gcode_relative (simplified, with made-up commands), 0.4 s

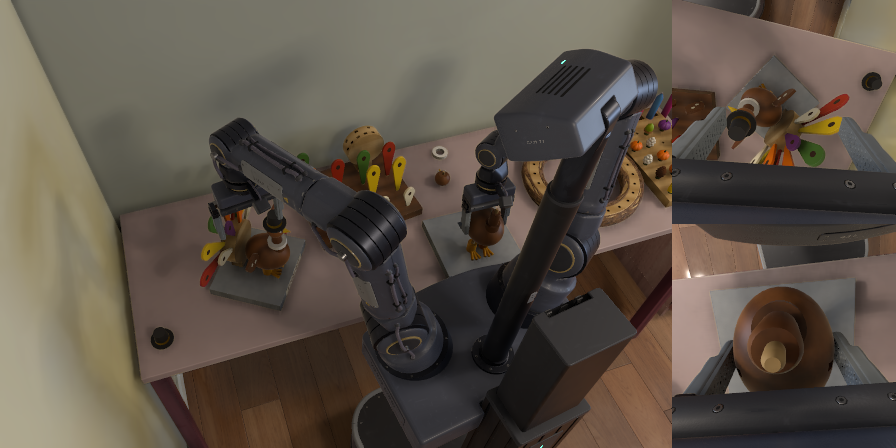R 266 -168 124, -17 2 -99, 15 99 0, 88. L 344 381 340, 0 0 -100, 0 100 0, 110. Base. Camera -413 538 1318, 55 -25 -79, -42 -91 0

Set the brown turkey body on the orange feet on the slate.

T1 G91 G1 X1.0 Y-0.6 Z-6.0 A0.5 B0.5 C0.0 S78.4
